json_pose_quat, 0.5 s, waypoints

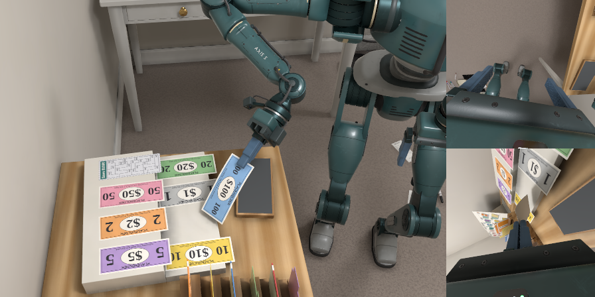R 414 -408 925, 76 -41 -51, -45 24 -86, 2. L 416 -17 1018, 0 0 -100, 0 -100 0, 110. Base. Camera 1140 -305 1809, -65 -13 -75, -20 98 0
{"right": {"position": [0.414, -0.408, 0.925], "rotation": [0.253, -0.444, 0.746, -0.427], "gripper": 0.002}, "left": {"position": [0.416, -0.017, 1.018], "rotation": [0.000, 1.000, 0.000, 0.000], "gripper": 0.110}, "base": [0.000, 0.000, 0.000]}

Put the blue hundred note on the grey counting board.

{"right": {"position": [0.345, -0.388, 0.920], "rotation": [0.376, -0.652, 0.570, -0.330], "gripper": 0.000}}
